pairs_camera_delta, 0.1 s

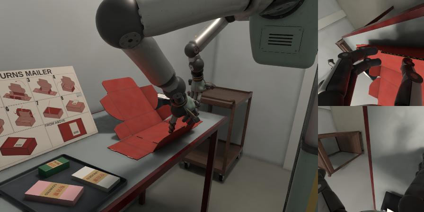R 236 -32 1369, 20 76 62, -51 62 -60, 126, tips 0 -102 125, 23 102 129, 0 102 129, -23 103 128. L 113 53 978, 27 48 83, -81 58 -7, 49, tips 0 81 142, 23 4 137, 0 14 133, -23 -74 147. Base. Camera 407, 6 -96 -28

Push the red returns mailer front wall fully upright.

R: position x=+0 y=+1 z=+0 thumb thumb_x=+0 thumb_y=+0 thumb_z=+0 index index_x=+0 index_y=+1 index_z=+0 middle middle_x=+0 middle_y=+0 middle_z=+0 ring ring_x=+0 ring_y=+0 ring_z=+0 | L: position x=-4 y=+16 z=+7 rotation rx=-0.1 ry=-0.3 rz=+1.0 grip=+1 thumb thumb_x=+0 thumb_y=+0 thumb_z=+0 index index_x=+0 index_y=+0 index_z=+0 middle middle_x=+0 middle_y=+0 middle_z=+0 | base forward=+0 left=+0 turn_left=+0.0
